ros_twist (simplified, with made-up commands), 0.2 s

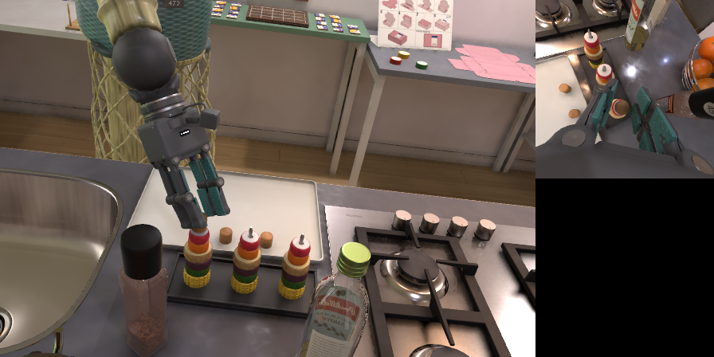R 983 -214 161, 53 20 -82, 35 -94 1, 34. Base. Camera 1476 -419 592, -70 44 -56, 46 88 11

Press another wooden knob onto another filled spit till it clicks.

twist: {linear: {x: -0.032, y: -0.006, z: 0.045}, angular: {x: 0.00, y: 0.00, z: 0.00}}
gripper: {position: 0.034}
cmd_vel: {linear: {x: 0.000, y: 0.000}, angular: {z: 0.00}}
